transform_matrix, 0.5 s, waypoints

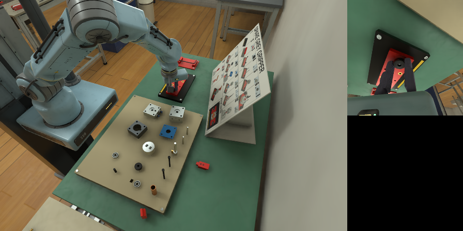R 441 279 17, 0 1 -100, -78 -63 0, 23. Base. Camera 712 -303 602, -26 58 -77, 92 38 -2
matrix: 0.632 -0.775 -0.005 0.441 -0.775 -0.632 0.008 0.279 -0.009 -0.001 -1.000 0.017; gripper: 0.023
base: 0.000 0.000 0.000

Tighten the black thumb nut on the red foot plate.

matrix: -0.323 -0.946 0.000 0.440 -0.946 0.323 0.007 0.290 -0.007 0.003 -1.000 0.018; gripper: 0.000
